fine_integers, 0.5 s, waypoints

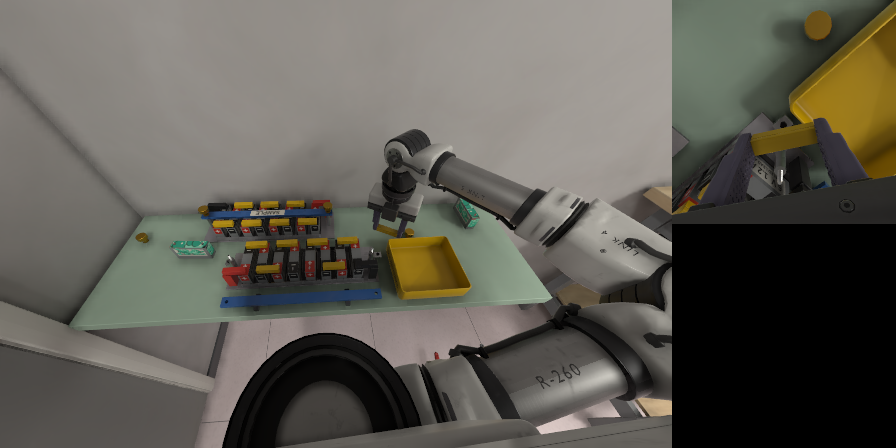R 609 -183 99, 1 -2 -100, -53 -85 1, 53. Base. Head -6 48. Camera 248 -8 543, 66 -7 -75, -11 -99 0
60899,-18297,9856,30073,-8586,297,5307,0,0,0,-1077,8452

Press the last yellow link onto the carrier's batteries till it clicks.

55553,-526,9895,31265,-2555,417,4310,12,-4,1,-1080,8452
